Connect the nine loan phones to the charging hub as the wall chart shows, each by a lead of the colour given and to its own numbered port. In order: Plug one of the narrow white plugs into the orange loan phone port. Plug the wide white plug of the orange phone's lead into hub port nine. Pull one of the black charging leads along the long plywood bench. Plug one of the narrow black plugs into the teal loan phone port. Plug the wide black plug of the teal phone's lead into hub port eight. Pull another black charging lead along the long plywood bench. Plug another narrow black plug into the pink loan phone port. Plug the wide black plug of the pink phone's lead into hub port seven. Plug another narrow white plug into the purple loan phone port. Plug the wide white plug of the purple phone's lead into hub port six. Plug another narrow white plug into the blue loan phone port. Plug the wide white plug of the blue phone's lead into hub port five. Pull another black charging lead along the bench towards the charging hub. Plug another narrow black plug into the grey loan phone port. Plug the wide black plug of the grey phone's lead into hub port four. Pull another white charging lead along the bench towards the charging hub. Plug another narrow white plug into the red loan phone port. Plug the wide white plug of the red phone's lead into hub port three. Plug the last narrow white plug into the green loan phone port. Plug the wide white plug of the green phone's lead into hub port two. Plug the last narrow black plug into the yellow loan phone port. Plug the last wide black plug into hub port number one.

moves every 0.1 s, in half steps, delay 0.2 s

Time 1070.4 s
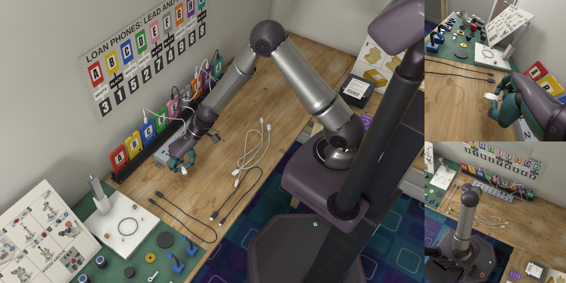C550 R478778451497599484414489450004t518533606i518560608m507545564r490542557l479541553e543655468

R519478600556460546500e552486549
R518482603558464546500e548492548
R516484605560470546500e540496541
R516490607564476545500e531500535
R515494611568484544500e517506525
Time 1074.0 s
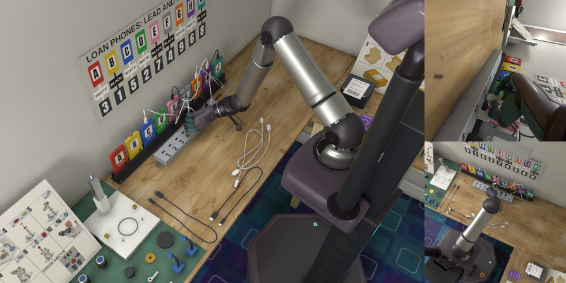C550 R480781509428550548444498417004t517533606i518559609m507545564r490542557l478541552e553669495

hold
hold
hold
Rt502510496i502488494
Rt502516491i503482489m500500501r500500501l501500501
R502504502500504500500t503521488i504479486
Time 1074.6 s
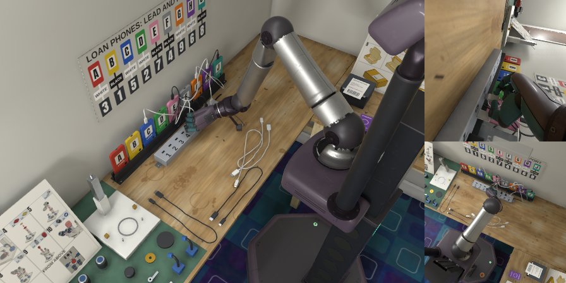C550 R480781509427549548444497417004t517533606i519559609m507545563r490543556l478542551e554669495

R502506502500506500500t503521487i504478485
R502508502500512500500r500500499l500500499
R502510502500514500500m500500499
R502510502500512500500
hold
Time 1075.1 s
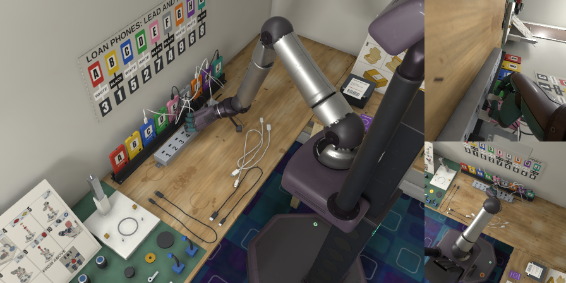C550 R480781509429549550441497420004t517533606i518559609m507545564r490543556l478542551e553669495

R504510501500494498500
R504510501500486498500
hold
R504508501502492500500
hold
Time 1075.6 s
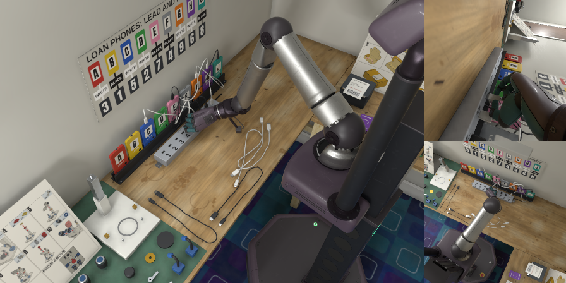C550 R480782509429550550441497419003t516534606i518560609m507545563r490543556l478542551e553670495

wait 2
R502502500500500500500
R502498498t504515493i504483489m500500503r500499502l500499501
Rt502504498i501496495m500499506r500498506l501498506
R500496498t502495500i500505498m499499510l501498505
R498488498t502494501i500507498m499499508
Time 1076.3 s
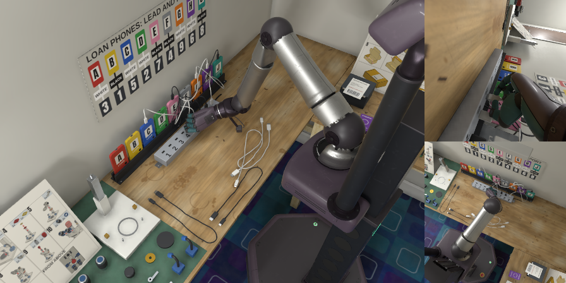C550 R480782509428549548443497418003t516534606i518560609m507545563r490543556l478541551e553670496

R496482501500502502500t501493502i499507500m500500506r500500502l500500502
R493476503500518502500t500495501i499503500m500500502r500500502l500500502
R493478503500536500500
R494482503500550500500i500499500r500500502l500500502
R498488500500556498500t500501499r500500502
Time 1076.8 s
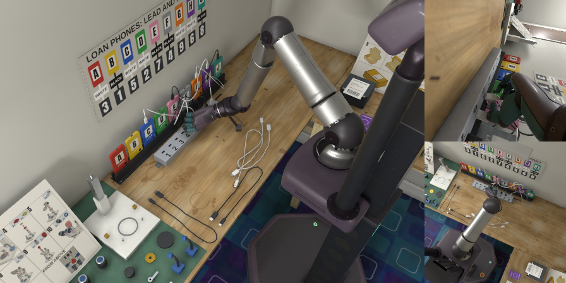C550 R479780509429549550441497419013t518527607i517567607m506543574r490541563l479539557e554668495

R502494500500560500500l500500502
R502496500498558500500r500500502
R504500499500542500500t500501500r500499501
hold
hold
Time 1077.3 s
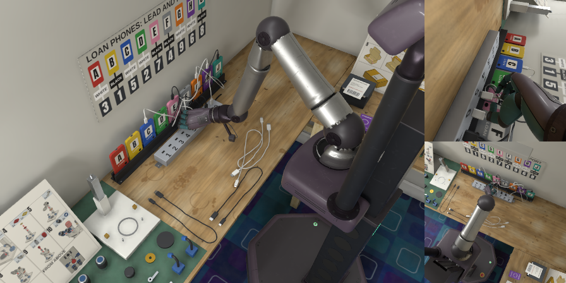C550 R479778511452549572416496446012t518527606i517566607m506543574r490541565l478539560e548665487

R504498499
hold
hold
hold
R500498500498500502500t500505500i501495500
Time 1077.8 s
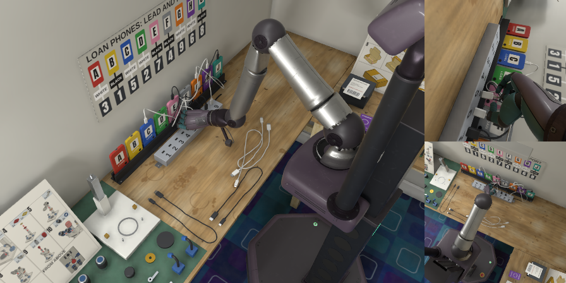C550 R480778511460549577411497455012t518527606i517566607m506543574r490540566l478539560e546665485

R500496498497500505500
R500498498495500507500
R502498500495500507500t500502500i500495500
R507500505495500507500i500495500
R510500510497500507500t500502500i500495500
R510504508t500503500
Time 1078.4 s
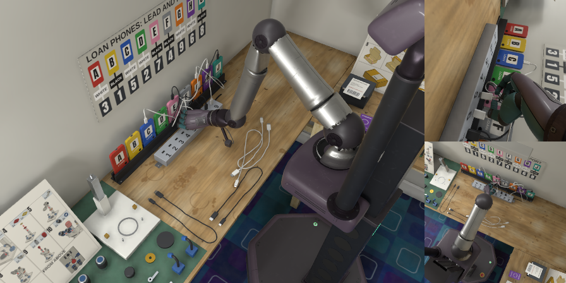C550 R479778510458550576411493455004t518532606i518561608m506543574r490540566l478539560e546665486

R507506505t500503500
R507508503500500502500t500503500
R506510501t500501499i500497499
R502514500t501502498i501495498m500500498r500500498l501500498
R500516498
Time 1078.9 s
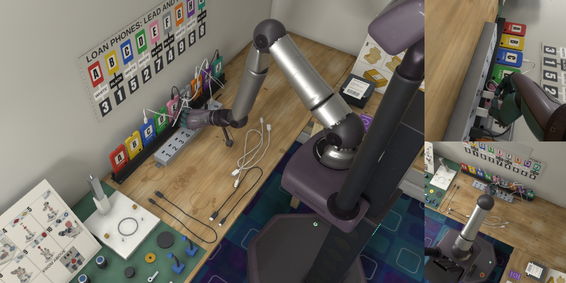C550 R480778512457549575411490455000t517536607i518557608m506543574r490540566l478539560e547667488

R502518500t501502499m500500498r500501498l500500498
R506520499m500500498r500501498l500500498e498518513
R506520501e498516513
R508518500
R506504501
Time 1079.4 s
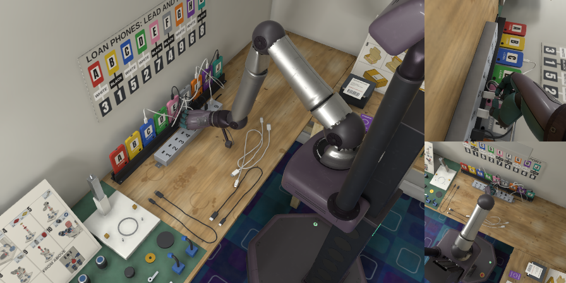C550 R480779512456549575411489455000t517536605i518557608m506543571r490541563l479539557e547668489

R506498501
R506496501
hold
Ri501495498m500500499
Rt500504499i501495498r499500499l500501499
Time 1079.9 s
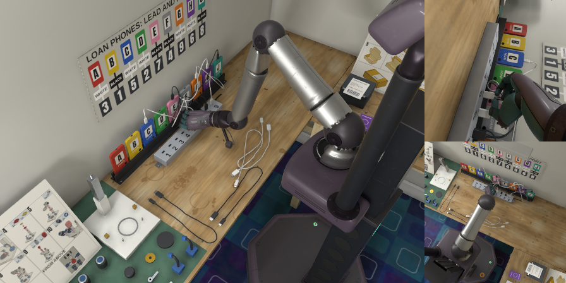C550 R480780512456549575411489455000t517536606i519556608m506543570r491541563l479539557e547669489

Rt500505498i501494497m500501498r499500498
Ri501494497m500501498l500501498
Rt501506497i501493496m500500497r500501498l500501498
Rt501505498i501495497m500500499l500500499
Rt501500500i500501499m500500502r500500502l501500501
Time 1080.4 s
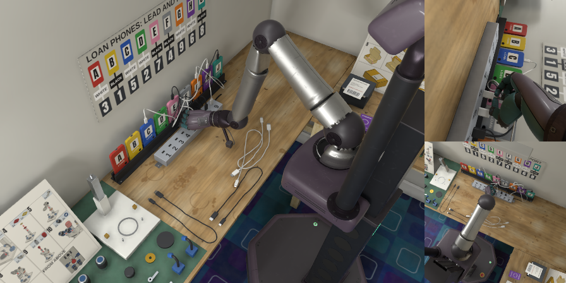C550 R480779512457549575411490456000t517536606i519555608m506544568r490541561l478540555e547668489

Rt500495500i499507500r500500502l501498503
Rt501493501i499509500m500498505l500499502
Rt500493502i499509501m500499504r500500502l500500502
Rt500497501i499507501r500500502l500500502
Rt500499500i500502500m500501502r500500502
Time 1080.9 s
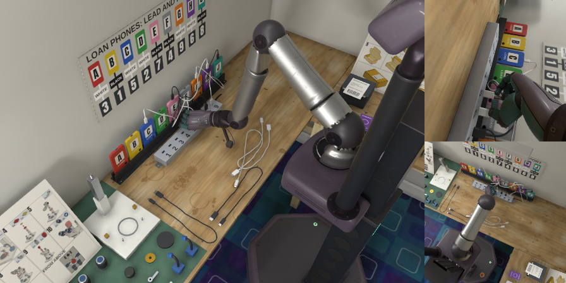C550 R481780512457549575411490456004t517533606i518560607m506543570r490541562l479539557e547668489

Rt500500499i500499500m500501502r500500502
Rl501500501
Rr500499501
R502496500r500499501
R502494498
hold
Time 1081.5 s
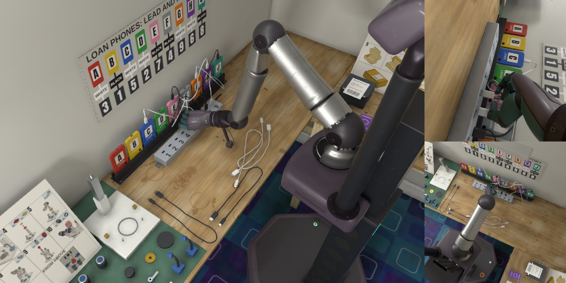C550 R480780512457549575411490455009t518529606i518564608m506543574r490541565l479539559e547668489

hold
hold
hold
R511488484t500501500i500499500
R520476464500500498500
R528462435503500495500
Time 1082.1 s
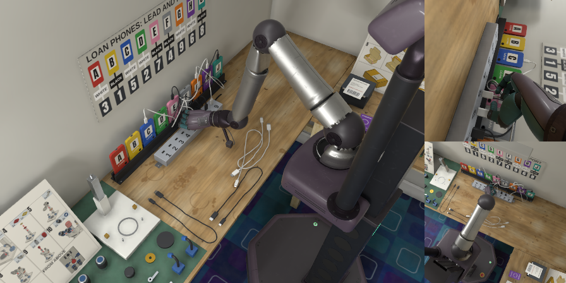C550 R480779511457549575411490455009t518530606i518564608m506543574r490540566l479539559e547668489

R533454416502500489500
R535448396496500480500
R537446383486500472500
R535448373472500463500
R534452369463502456500
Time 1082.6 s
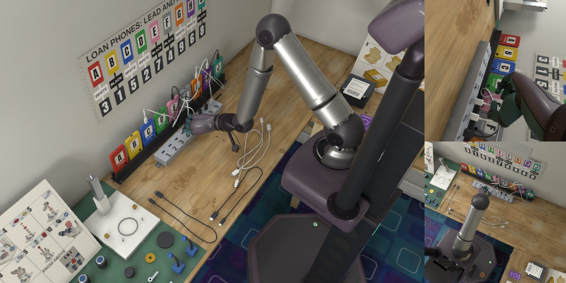C550 R486771497460553575411496455008t518530606i518564608m506543574r490540566l479539559e548658481

R533460365454506452500
R531466364450512453500
R530474368449520457500
R526482373448530461500
R524490379449536469500
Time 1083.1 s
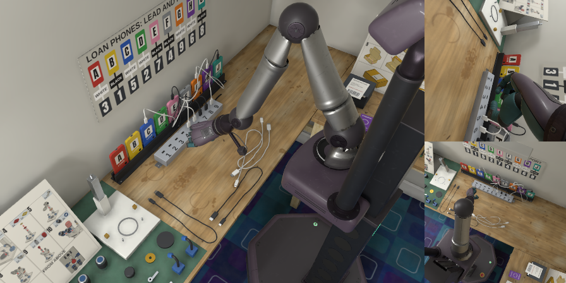C550 R493764470483580558410512458008t518530606i518564608m506543574r490540566l479539559e559638460

R521494386450540475500
R518498391454542482500
R519504388455548486500
R522512380456556492500
R526522371461562499500
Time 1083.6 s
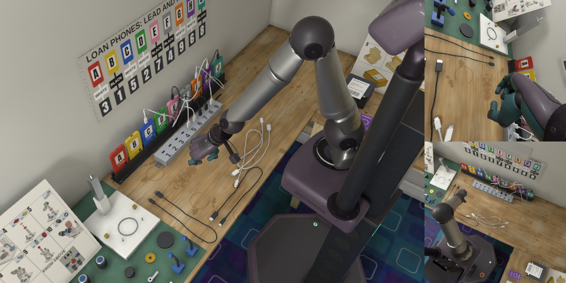C550 R498764445512595528405518477008t518530606i518564608m506543574r490540566l479539559e562632435

R527532366471564506500
R527542366482564512500
R526552369492566514500
R526562373501566516500
R528570379505564517500
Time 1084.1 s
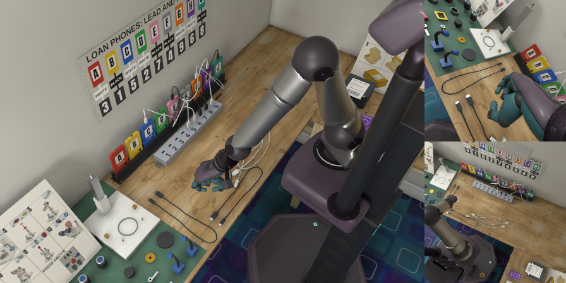C550 R503769417515599499402515515008t518530606i518564608m506543574r490540566l479539559e561634419

R526574393507558517500
R524574412507548515500
R518570435506532511500
R512562457505518507500
R508542476
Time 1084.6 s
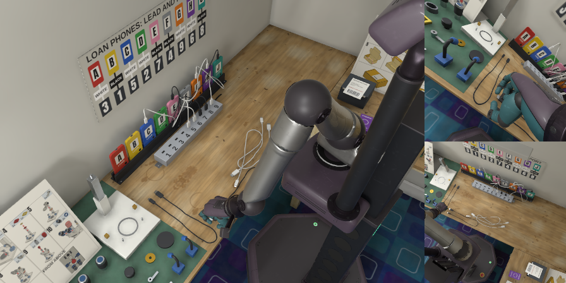C550 R507784395503600498416503554008t518530606i518564608m506543574r490540566l479539559e555646397

hold
R502508498500500502500
hold
hold
hold
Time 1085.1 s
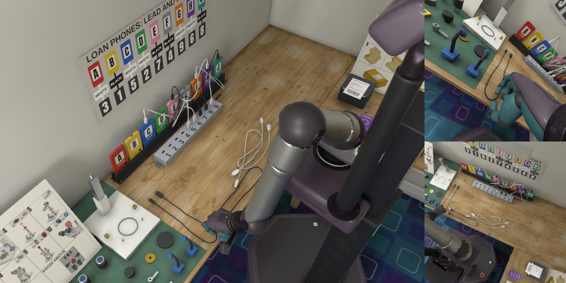C550 R508791390500600500419500558008t518530606i518564608m506543574r490540566l479539559e552654389

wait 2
R501510504
R501520506e495520485
R501528504e494526479
R500526502
R502522500
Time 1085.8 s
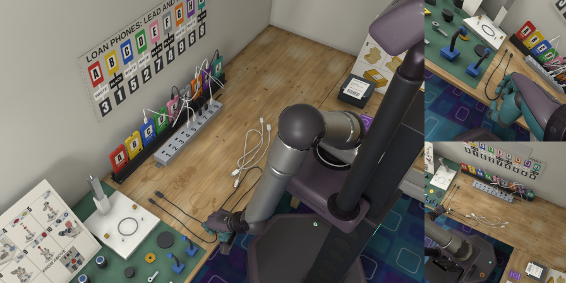C550 R507792391500600501418500558008t518530606i518564608m506543574r490540566l479539559e552655387

R500516502
hold
hold
hold
hold
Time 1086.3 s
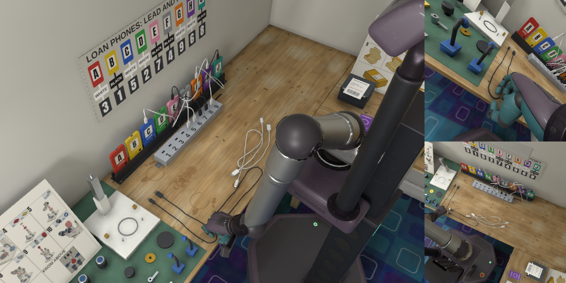C550 R507797391500600501418500558008t518530606i518564608m506543574r490540566l479539559e551659384

hold
hold
R500502502
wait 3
Rt500504500i500496500
hold
Rt500504500i501496500
Ri501496501
Rt500502500i500496501
R502500500t500497500i500496501
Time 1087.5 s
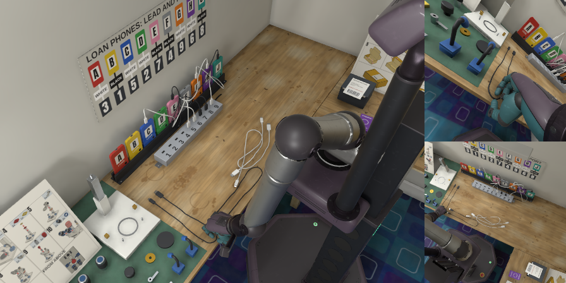C550 R507797391500600501418500558002t518534606i518560607m506543574r490540566l479539559e551660384

Ri500495500
Ri501495500
Rt500501499i500499499
Rt501508497i501496497m500500498r500500498l500500499
Rt501512495i501492495m500500497r500500497l500500497
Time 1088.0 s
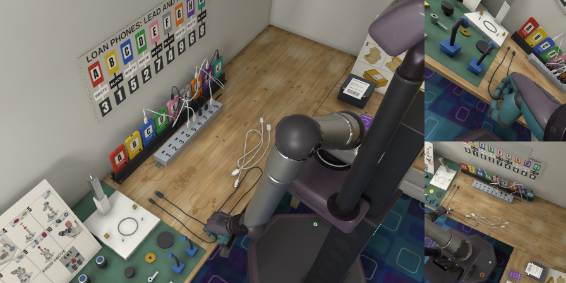C550 R507797391500600501419500558001t518532606i519553608m506543574r490540566l479539559e551660384

Rt501512495i502491495m500500497r500500497
Rt501510495i502491495m500500497r500500497l501500497
Rt501510495i502491495m500500497r500500497
R500496502t501511494i502490494m500500497l501501498
R502492502m500500497r500500497l500500498
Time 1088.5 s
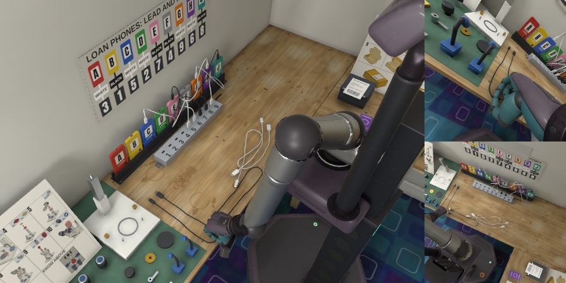C550 R507797391500600500418500558000t518538605i519551606m507544571r490540562l479539556e551660384

R502484502t501512494i502489494m500500497l500500498
R502476502i502489493m500500497r500501497l500500498
R500476502m500500497l500501498
Rt501513493i502488492m500500497
Rm500501498r500501499l500501499
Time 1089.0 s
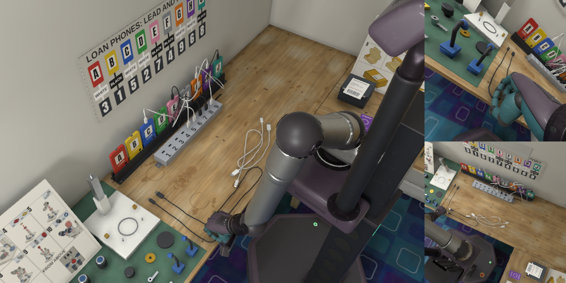C550 R507795391500600500418500558000t518538606i520550608m507544566r490540558l479540553e551658386

Rl500501499
Rt501514492m500501499r499501499
Rr499501499
Rr499501499
Rr500501499
hold
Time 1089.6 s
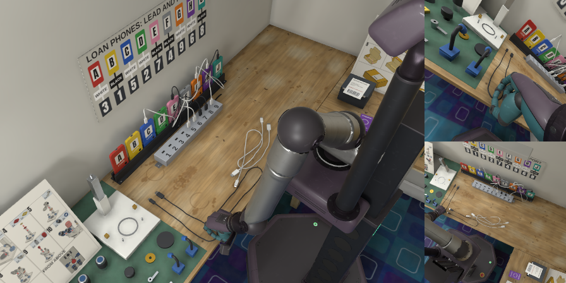C550 R507793391500600500418500558000t518539607i520550608m507545563r490542556l478542551e552656387

hold
hold
hold
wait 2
R499474504
R497448507
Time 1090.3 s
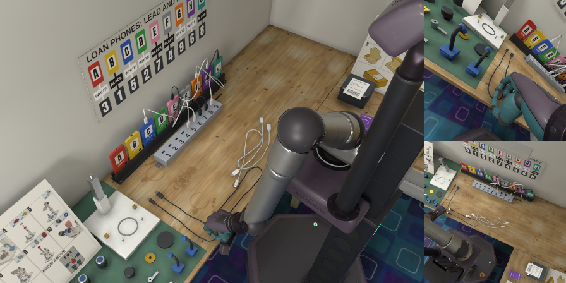C550 R507793391500600500418500558000t518539607i520550608m507545562r490543556l478542551e552656387

R490414514498496498500
R488392521497488496500e542416580
R479374530497478494500e555406604
R475366537496468491500e564406620
R470364544494458489500
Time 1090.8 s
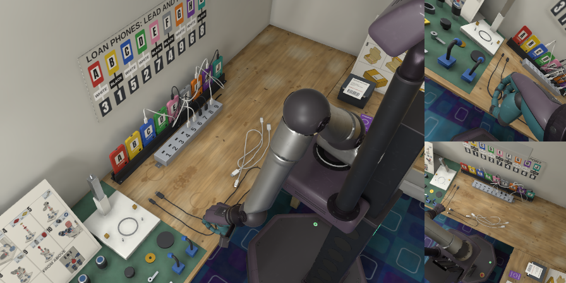C550 R506782393501600500417501556000t518539607i520550608m507545562r490543556l478542551e556647395

R465366550493452487500
R463378552495450487500
R463388552495452487500
R461396552498452488500
R460400555498452488500
